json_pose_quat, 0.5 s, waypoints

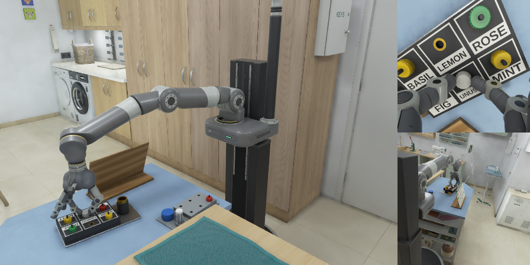R 828 -46 67, 0 0 -100, 74 -68 0, 21, tips 0 -24 175, 30 104 173, 0 21 178, -30 95 176. Base. Camera 1181 979 737, -64 -69 -34, -73 68 -1
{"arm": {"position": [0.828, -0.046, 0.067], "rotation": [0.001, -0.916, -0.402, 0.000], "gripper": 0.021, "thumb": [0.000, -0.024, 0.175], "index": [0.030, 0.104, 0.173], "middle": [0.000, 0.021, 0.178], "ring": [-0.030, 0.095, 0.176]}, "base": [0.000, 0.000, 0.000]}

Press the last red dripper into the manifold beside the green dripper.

{"arm": {"position": [0.786, -0.023, 0.101], "rotation": [-0.001, -0.916, -0.402, -0.002], "gripper": 0.034, "thumb": [0.000, -0.030, 0.175], "index": [0.030, 0.121, 0.160], "middle": [0.000, 0.027, 0.178], "ring": [-0.030, 0.114, 0.165]}}
